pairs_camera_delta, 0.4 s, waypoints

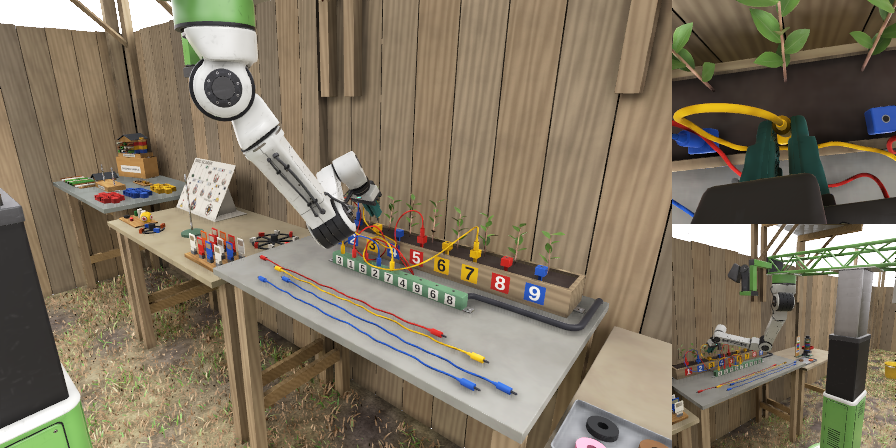R 134 -41 1383, 43 60 68, 75 19 -64, 12. Base. Camera 538, -2 -95 -30

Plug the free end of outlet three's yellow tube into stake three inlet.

position x=+2 y=+11 z=+3 rotation rx=+0.5 ry=+0.0 rz=+0.1 grip=-12 | base forward=+0 left=+0 turn_left=+0.0
